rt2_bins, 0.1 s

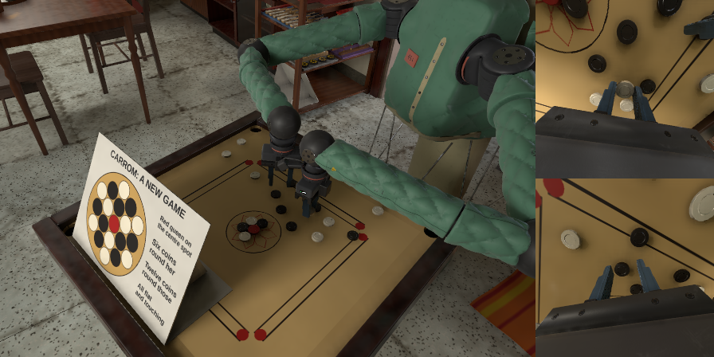R 701 134 40, 1 0 -100, -89 46 -1, 42. L 669 266 42, 0 0 -100, -82 -57 0, 30. Base. Camera 1083 918 819, -30 -69 -66, -92 38 2

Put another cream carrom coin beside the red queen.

0 113 115 128 128 128 131 159 146 129 128 129 128 122 203 128 128 128
